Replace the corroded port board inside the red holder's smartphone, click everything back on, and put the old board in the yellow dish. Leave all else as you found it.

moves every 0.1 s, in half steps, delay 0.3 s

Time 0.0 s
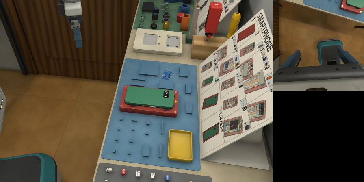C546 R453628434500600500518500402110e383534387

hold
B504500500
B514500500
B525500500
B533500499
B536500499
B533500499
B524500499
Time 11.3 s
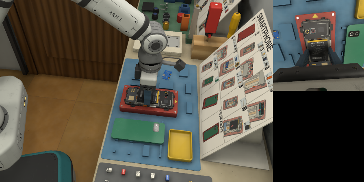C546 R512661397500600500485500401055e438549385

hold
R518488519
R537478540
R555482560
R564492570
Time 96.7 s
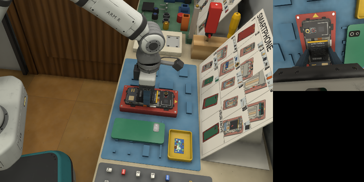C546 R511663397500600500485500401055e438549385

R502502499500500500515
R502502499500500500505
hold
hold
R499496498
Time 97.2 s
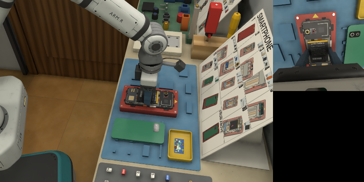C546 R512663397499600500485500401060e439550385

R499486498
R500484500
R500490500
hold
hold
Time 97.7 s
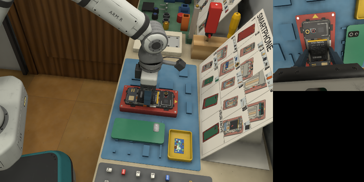C546 R512661397500600500485500401060e438549385

R494490480500500500526
R488482457
R482484437
R482494426
R479500418
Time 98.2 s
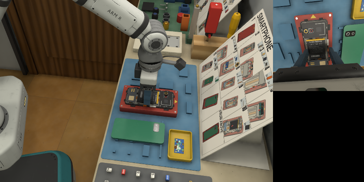C546 R510659393499600500485500401062e436547383

R477504419
R480514427
R482524437
R489534459
R494536480
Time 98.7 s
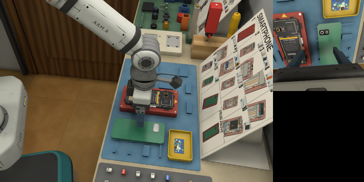C546 R505659372500600501485501401086e432544374

R498524494
hold
hold
hold
R500504500
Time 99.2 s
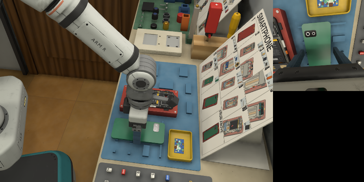C546 R503666366500600500485500401086e435546371

R500508500
R500510500
R500508500
hold
hold
R500500500499500498486
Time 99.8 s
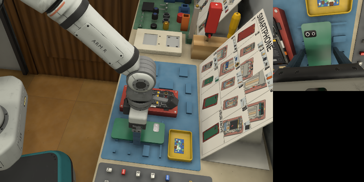C546 R503668366499600500485500401086e436547371

hold
R498498501500500500500
hold
hold
R500498500500500500495
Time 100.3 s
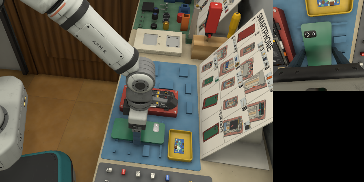C546 R503668366500600500485500401076e435547371

R500496500
R500490500
R500486500
hold
hold
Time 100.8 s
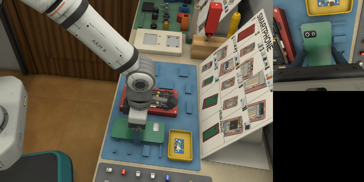C546 R503667367500600500485500401075e435546371

hold
R506474516
R512454535
R520460566
R529480589
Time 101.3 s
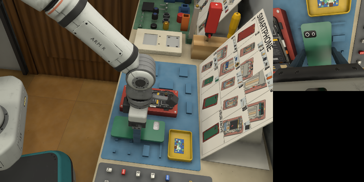C546 R504664368500600500485500401075e433545372

R532494599
R531502593
R523510574
R517516554
R507516529
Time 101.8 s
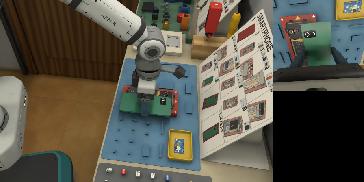C546 R511658390500600499485499401075e436547382

R504512509
R500510500
R499510498
hold
hold
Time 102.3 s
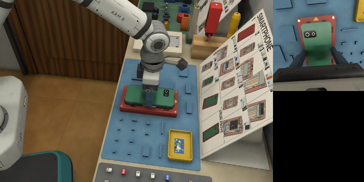C546 R513662397500600500485500401075e439550385

hold
R500500500
hold
hold
R500500500500500500514
R500500500500500500506
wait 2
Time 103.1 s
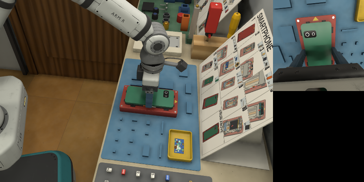C546 R513663397500600500485500401075e439550385

hold
hold
R500492500
R500482500
R496464501500500500519
R491442501
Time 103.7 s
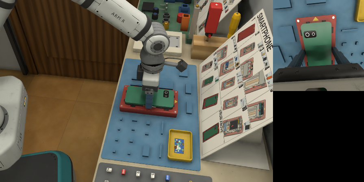C546 R513663397500600500485500401081e439550385

R478426503
R463424506
R452430508
R447438507
R447450507
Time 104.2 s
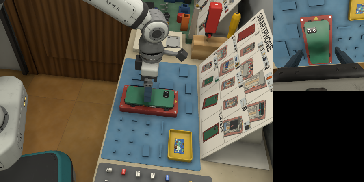C546 R510649397500600500485500401100e429543384

R454462507
R469476504
R487490502
hold
hold
